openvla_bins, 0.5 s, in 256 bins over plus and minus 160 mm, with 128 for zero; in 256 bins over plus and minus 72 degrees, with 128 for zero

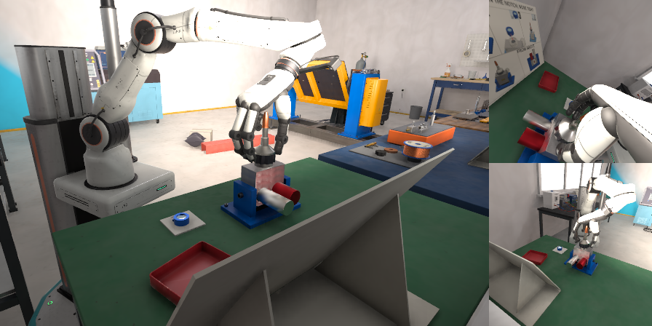R 48 -32 724, -1 94 33, -83 17 -53, 67, tips 22 22 177, 33 110 178, 9 110 178, -14 57 93, -30 55 85. Camera 381, 3 -94 -34

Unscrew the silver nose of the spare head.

128 128 128 128 133 130 64 128 138 128 128 118 128 128 117 128 128 128 128 128 128 128
